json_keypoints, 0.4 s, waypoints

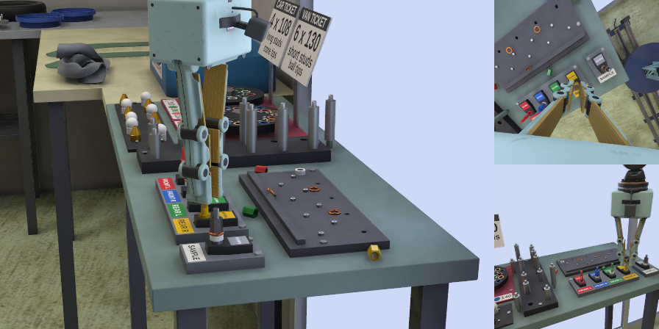R 590 -391 873, 0 0 -100, -77 64 0, 15. Camera -410 -229 1208, 93 -20 -29, -21 -98 0
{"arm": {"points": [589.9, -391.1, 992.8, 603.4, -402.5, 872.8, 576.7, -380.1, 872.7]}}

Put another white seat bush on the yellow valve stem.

{"arm": {"points": [589.7, -391.2, 982.3, 602.1, -401.5, 862.3, 577.9, -381.2, 862.3]}}
